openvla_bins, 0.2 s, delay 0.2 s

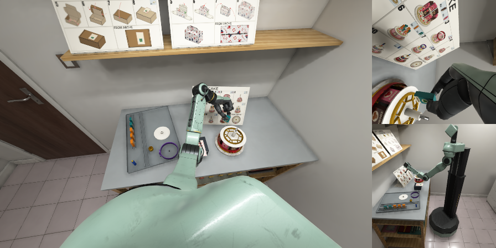R 266 -48 795, 48 85 21, 71 -52 47, 1, tips 20 42 148, 22 72 150, 8 53 76, -14 51 68. Base. Head -43 52. Camera 1611, 0 -62 -79

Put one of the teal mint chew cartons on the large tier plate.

154 138 119 128 144 146 1 128 128 128 128 128 128 128 128 128 128 128 128 128 128 128 128 128
